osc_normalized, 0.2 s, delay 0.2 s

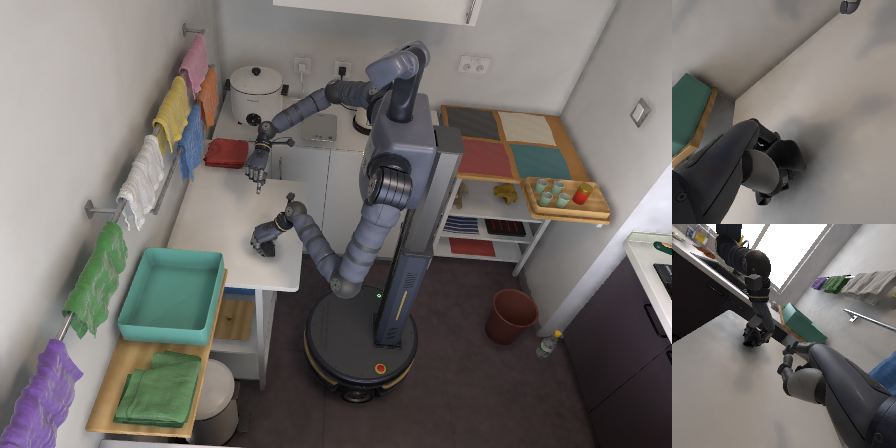R 492 -152 100, 6 42 -91, 11 90 42, 0, tips 32 78 94, 29 110 121, 5 40 64, -10 38 59, -22 37 55. L 438 64 15, 0 0 -100, -100 -9 0, 10, tips 16 -35 123, 21 -58 126, 4 -62 124, -12 -56 123, -28 -57 109. Base. Camera 257 1202 1370, -4 -69 -73, -99 -4 9

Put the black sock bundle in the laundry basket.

[0.000, 0.000, 0.000, 0.000, 0.000, 0.000, 1.00, 0.000, 0.000, 0.000, 0.000, 0.000, 0.000, 0.000, 0.000, 0.000, 0.000, 0.000, 0.000, 0.000, 0.000, 0.000, 0.000, 0.001, 0.046, 0.000, 0.000, 0.000, 1.00, 0.000, 0.000, 0.000, 0.000, 0.000, 0.000, 0.000, 0.000, 0.000, 0.000, 0.000, 0.000, -0.002, 0.010, 0.000, 0.000, 0.000, 0.000]
